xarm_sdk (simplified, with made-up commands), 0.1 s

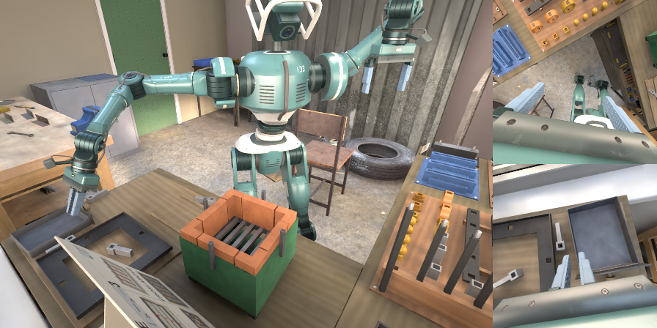R 327 -713 90, 35 -35 -87, -71 -70 0, 15. L 339 241 395, 0 0 -100, 0 -100 0, 110. Base. Camera 1044 -323 574, -86 17 -48, 20 98 -2
right.set_servo_cartesian([326.6, -712.6, 89.8, 179.9, -29.8, -45.2])
right.set_gripper_position(119)
left.set_servo_cartesian([339.5, 241.1, 395.1, 180.0, 0.0, 0.0])
left.set_gripper_position(850)
base.move(0.0, 0.0, 0.0)

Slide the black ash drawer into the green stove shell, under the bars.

right.set_servo_cartesian([327.6, -712.3, 75.8, 179.9, -29.8, -45.2])
left.set_servo_cartesian([339.6, 241.2, 395.0, 180.0, 0.0, 0.0])
base.move(0.0, 0.1, 0.0)
